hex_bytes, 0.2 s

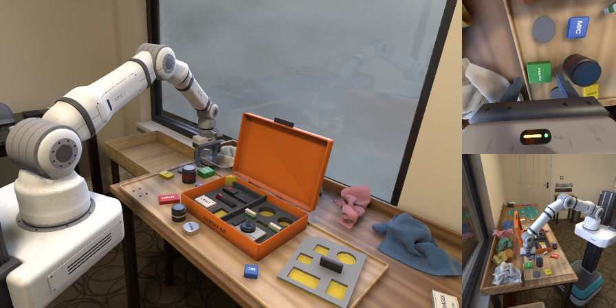R -76 575 1254, 0 100 0, -77 0 -64, 73. Camera 645, 2 39 92, 100 -5 0

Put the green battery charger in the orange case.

7F980180C800800800573
